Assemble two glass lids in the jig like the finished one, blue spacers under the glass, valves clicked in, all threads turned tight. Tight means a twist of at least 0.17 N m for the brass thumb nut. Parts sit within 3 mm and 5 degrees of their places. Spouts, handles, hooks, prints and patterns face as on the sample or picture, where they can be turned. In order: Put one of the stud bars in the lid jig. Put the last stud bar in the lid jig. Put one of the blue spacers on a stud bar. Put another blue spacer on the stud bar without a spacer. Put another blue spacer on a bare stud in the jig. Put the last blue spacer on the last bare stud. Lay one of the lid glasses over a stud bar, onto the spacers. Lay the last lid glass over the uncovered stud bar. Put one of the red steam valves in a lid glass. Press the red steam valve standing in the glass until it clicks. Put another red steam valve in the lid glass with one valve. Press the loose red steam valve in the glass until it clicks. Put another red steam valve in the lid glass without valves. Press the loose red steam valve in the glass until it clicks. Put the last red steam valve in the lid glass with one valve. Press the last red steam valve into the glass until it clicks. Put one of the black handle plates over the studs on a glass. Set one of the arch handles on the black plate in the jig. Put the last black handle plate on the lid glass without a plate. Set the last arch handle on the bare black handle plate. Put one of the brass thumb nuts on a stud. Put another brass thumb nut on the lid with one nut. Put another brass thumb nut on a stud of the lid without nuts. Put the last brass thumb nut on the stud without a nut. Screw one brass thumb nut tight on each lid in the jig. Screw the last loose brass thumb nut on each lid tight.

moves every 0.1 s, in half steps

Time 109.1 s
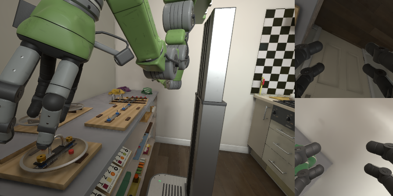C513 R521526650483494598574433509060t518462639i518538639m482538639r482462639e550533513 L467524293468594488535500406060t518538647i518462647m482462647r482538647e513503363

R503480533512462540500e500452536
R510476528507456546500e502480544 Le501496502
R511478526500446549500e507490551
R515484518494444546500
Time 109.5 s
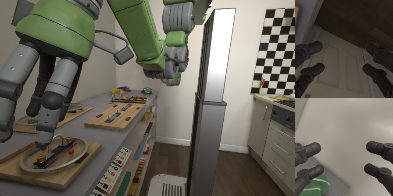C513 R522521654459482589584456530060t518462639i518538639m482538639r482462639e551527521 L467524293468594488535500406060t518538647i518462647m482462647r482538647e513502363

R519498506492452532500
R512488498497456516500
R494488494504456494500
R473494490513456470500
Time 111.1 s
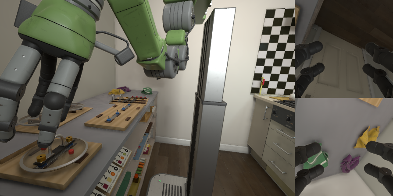C513 R520530642441579519422451461060t518462639i518538639m482538639r482462639e554507557 L467524294468594488535500406060t518538647i518462647m482462647r482538647e513502364

R545478502531458447500
R542478500524464454500
R540476501520468459500
R536478500514474468500
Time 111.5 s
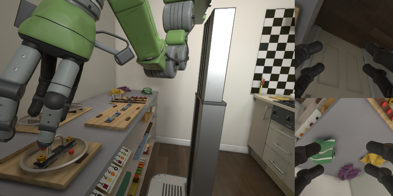C513 R530526642463591522425486435060t518462639i518538639m482538639r482462639e552504560 L467524294468594488535500406060t518538647i518462647m482462647r482538647e513502364

R530480501510478473500
R523484501508484478500
R515486501505488484500
R511492501503494491500
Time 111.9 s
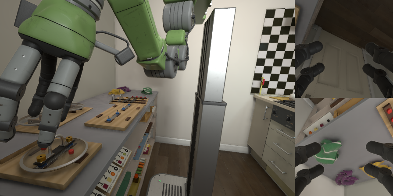C513 R534522642474594523432499426060t518462639i518538639m482538639r482462639e551502561 L467524294468594488535500406060t518538647i518462647m482462647r482538647e513502364

hold
R502500499500500500500
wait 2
R502500499
Rt500496503i500504503m500504503r500496503
Rt500485507i500515507m500515507r500485507
Rt500474508i500526508m500526508r500474508
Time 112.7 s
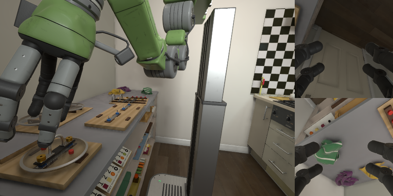C513 R535523642475594523432500426071t518456642i518543642m482543642r482456642e551501561 L467524294468594488535500406060t518538647i518462647m482462647r482538647e513502364

Rt500473506i500525506m500525506r500475506
Rt500483502i500521501m500521501r500479501
Rt500490499
Rt500495498
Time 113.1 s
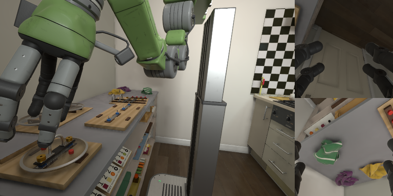C513 R535523642475594523432500426126t518430648i518572647m482572647r482427647e551501561 L467524294468594488535500406060t518538647i518462647m482462647r482538647e513502364

Rt500496499m500502500
hold
R499500498t500504500i500498500m500497500r500503500 L500500500t500502500i500498500m500498500r500502500
R490500489500496500500t500513500i500492500m500491500r500508500 L494500513500504500500t500508500i500492500m500492500r500508500
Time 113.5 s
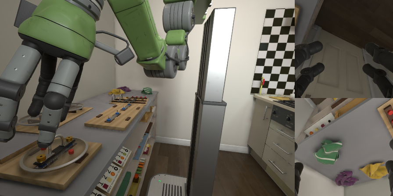C513 R535523642475594523432500426126t518427647i518573647m482573647r482427647e551502561 L467524294468594488535500406061t518538647i518462647m482462647r482538647e513502364

R476498479501492502500i500488500m500488500r500512500 L485498530501508502500t500513500i500487500m500487500r500513500
R454498463503486501500t500510500i500489500m500489500r500511500 L472498556499514503500t500517500i500483500m500483500r500517500
R437500450503482501500t500499501i500497501m500497501r500503501 L462498574499518503500t500514500i500486500m500486500r500514500
R425500439501478504500t500495500i500499500m500500499r500501500 L454500587499522504500t500508500
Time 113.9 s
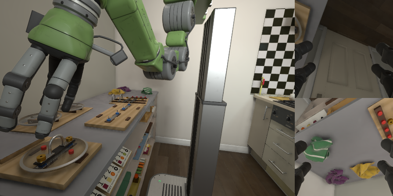C513 R525522635472593522439501420106t518439647i518561647m482561647r482439647e548504555 L461523304466593490526499404094t518556647i518445647m482445647r482555647e512504370

R419500435501476504500t500499500i500498500m500498500r500502500 L449500593501524504500
R418500433501476504500t500503499m500497499 L450500597501524504500
R418500431499476504500t500506500 L450498597501524504500
R416498431500476506500i500496500m500495500r500504500 L449498599502526506500
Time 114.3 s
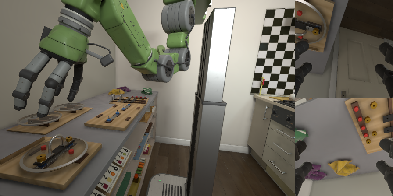C513 R508522620466592518454501411103t518439647i518559647m482559647r482441647e543506546 L450523325462592496510499400100t518558647i518442647m482442647r482558647e511506381

R416498431500474506500t500501500i500500499m500499500r500500499 L449498599502526506500
R416498431499474504500t500501500i500498500m500497501r500502500 L450498597501526504500
R416498431499474504500i500501500m500502500r500499500 L449498598501526504500
R416500431500476506500i500501500r500499500 L449498598502526506500
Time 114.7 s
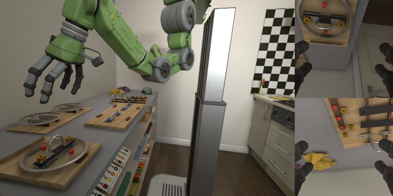C513 R489522606461591512470500404100t518441647i518558647m482557647r482442647e539508539 L439523346459591503491499400101t518558647i518442647m482442647r482558647e510508389

R418500431500476506500 L450498597504524505500e487512525
R418498431500474506500 L450498597504524505500
R418498433499476504500 L450498597502526506500
R416498433499476504500 L449496598502526506500
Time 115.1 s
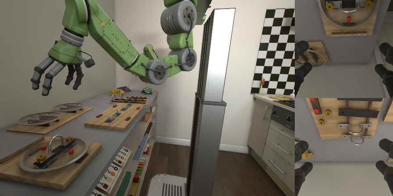C513 R471522591456590506488500401100t518442647i518558647m482558647r482442647e534510535 L427523367457590511474500404101t518558647i518442647m482442647r482558647e507510395

R418498433500476506500 L450498595503524503500
R418498433500476506500 L450498595503524503500
R418498431499476504500 L450498597504524505500
R418498433497476505500 L450498597504524505500
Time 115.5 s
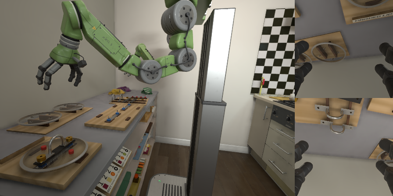C513 R453522576454589498505500400100t518442647i518558647m482558647r482442647e527510533 L416522388458588520457500410101t518558647i518442647m482442647r482558647e502510399

R418498433498476507500 L450498595504524505500
R416498433498476507500 L450496595504526505500
R416498433499476504500 L450498595504526505500
R418496433499476504500 L450498597504524505500
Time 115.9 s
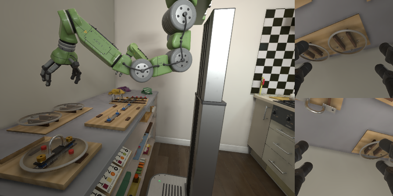C513 R435522561452587489523500403101t518442647i518558647m482558647r482442647e518509531 L405522409460587530441500419101t518558647i518442647m482442647r482558647e494509403

R418498433498476507500 L450498597504524505500
R418498433498476507500 L450496595504524505500
R419498435497476505500 L450496595504524505500
R416496433497476505500 L448496596504524505500
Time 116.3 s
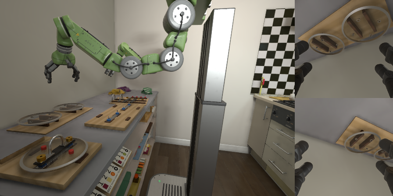C513 R417522546452585479540500408101t518442647i518558647m482558647r482442647e507506530 L393522430464585538427500431101t518558647i518442647m482442647r482558647e484506409

R417496435498476507500 L448496596504524505500
R417496435498476507500 L450496595505524503500
R416498433497476505500 L450496595505524503500
R416498433497478505500 L450496595504524505500
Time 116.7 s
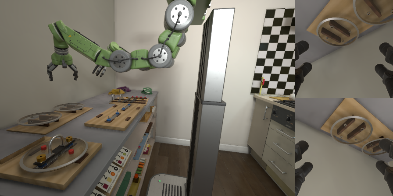C513 R398522532455584469556499417101t518442647i518558647m482558647r482442647e494499528 L382522451471584547416501446101t518558647i518442647m482442647r482558647e472499416

R419496435497478505500 L449496593504522505500
R422496438497478505500 L452496590506522504500
R430496443497480505500 L456496582505520503500
R447496457497484505500 L465496565503516503500
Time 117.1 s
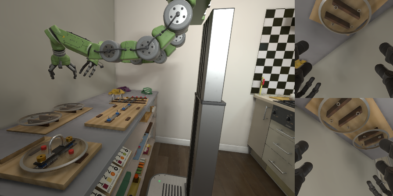C513 R381522518459582460569499428101t518442647i518558647m482558647r482442647e481488525 L371522471478582553408501460101t518558647i518442647m482442647r482558647e460487424

R463496470499490504500 L477496544501510504500
R482496485 L491496522
L499496504501500502500
R506498500498500501500
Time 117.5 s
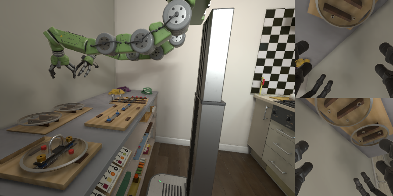C513 R376521513460581458572500431101t518442647i518558647m482558647r482442647e477483524 L368521477480581555406500465101t518558647i518442647m482442647r482558647e456480427

hold
R504498501500500500500
hold
hold
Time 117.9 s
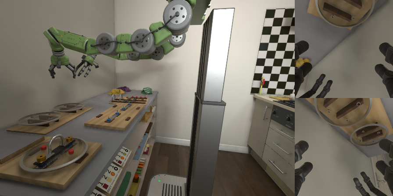C513 R376521513460581457572500431101t518442647i518558647m482558647r482442647e476483524 L368521477479581555406500465101t518558647i518442647m482442647r482558647e456480427

L506496498
R504498501 L508496499
L508496499
hold
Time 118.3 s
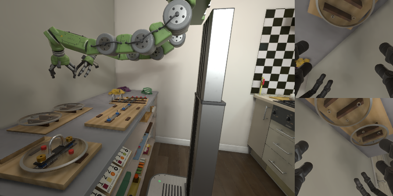C513 R376521514460581457572500431101t518442647i518558647m482558647r482442647e476483524 L368521477479581555406500465101t518558647i518442647m482442647r482558647e457481427

hold
hold
R504500499 L504500499
R504506499 L506508498e496504501
R504518499 L506520498e496518499
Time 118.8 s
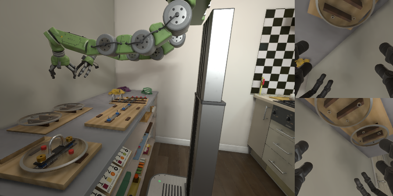C513 R376523514460581457572500431101t518442647i518558647m482558647r482442647e476483524 L368523477479581555406500465101t518558647i518442647m482442647r482558647e457482427

R504532499e498528501 L504532499e496530501
R504542499e496540501 L504540499e494538500
R504550501e496548501 L504550499e496546499
R504556501e498550501 L504558499e496550499
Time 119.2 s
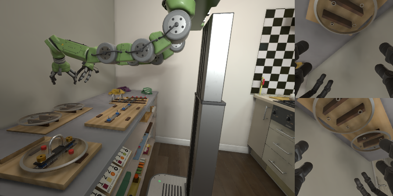C513 R376533514460581457572499431101t518442647i518558647m482558647r482442647e476492524 L368533477480581555406500465101t518558647i518442647m482442647r482558647e457491427

R504556499e498548501 L504558499e496548499
R504552499e498544501 L504552499e496544499
R504544499e496540501 L506544498e496540501
R504542499e496540501 L506540500e496538501
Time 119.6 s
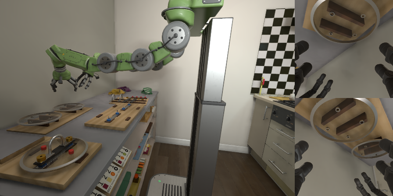C513 R376544514460581457572500431101t518442647i518558647m482558647r482442647e477503524 L368544477479581555406500465101t518558647i518442647m482442647r482558647e457502427

R504540499e496538501 L504542501e496538501
R506542498e496538501 L504542499e494538500
R504540501e496538501 L504538499e496536499
R504542499e496538501 L504540499e496538499
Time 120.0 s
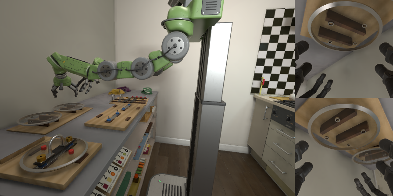C513 R376553514460581457572500431101t518442647i518558647m482558647r482442647e477512524 L368553477479581555406500465101t518558647i518442647m482442647r482558647e457511427

R504540499e496538501 L504542501e496538501
R504540499e496538501 L504540499e496538499
R504542499e496538501 L504542499e496538499
R504542499e496538501 L504542499e496538499
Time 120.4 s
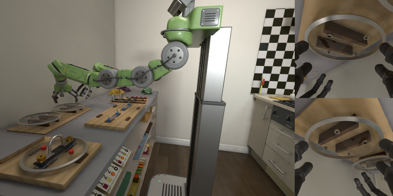C513 R376563514460581457572499431101t518442647i518558647m482558647r482442647e476522524 L368563477480581555406500465101t518558647i518442647m482442647r482558647e457520427

R504534499e496536501 L504534499e496536499
R504522501e496528501 L504520499e496526499
L504508499e496510499
R504500499
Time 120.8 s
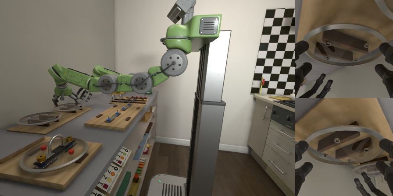C513 R376567514460581457572500431101t518442647i518558647m482558647r482442647e476528524 L368567477479581555406500465101t518558647i518442647m482442647r482558647e456527427

hold
hold
hold
R499522496 L504522499
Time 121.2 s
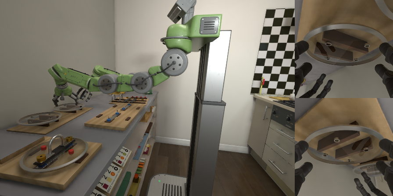C513 R376567513460581457572500431101t518442647i518558647m482558647r482442647e476528524 L368567477479581555406500465101t518558647i518442647m482442647r482558647e456527427

R497542491501498502500 L503544497
R497546492 L503548497
R501536496 L502536499
R503524497 L503526501
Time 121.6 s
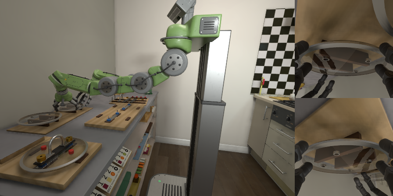C513 R375577512460581457573500432101t518442647i518558647m482558647r482442647e476530524 L368577477480581555406500465101t518558647i518442647m482442647r482558647e457530427

R503518497 L504518501
R501508496 L504506505
R501502491 L504502507
R501498489 L503498509
